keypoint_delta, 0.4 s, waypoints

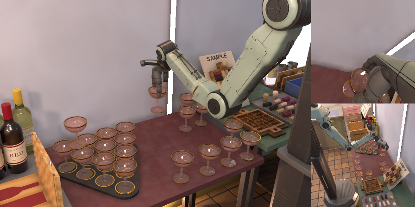R 21 663 1465, 0 100 1, -10 -1 100, 78, tips 19 7 149, 31 104 150, 8 104 150, -13 51 67. Base. Camera 1638, 1 45 89, 100 -2 0

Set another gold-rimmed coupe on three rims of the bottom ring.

R415480376501499512498501482t500514500i500493500m500492499r500500500
